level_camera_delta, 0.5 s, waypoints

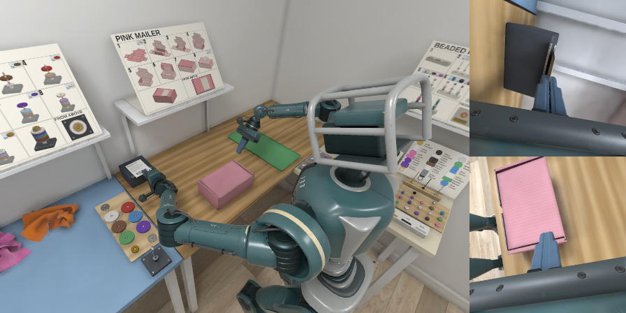R 58 707 876, -42 82 -40, -68 1 74, 0. L -369 777 775, -69 18 71, -13 -98 12, 0. Base. Camera 1663, 3 65 76, 100 -5 0

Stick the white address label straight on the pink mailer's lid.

R500500500500500500500 L501501500500500500501 B500500500
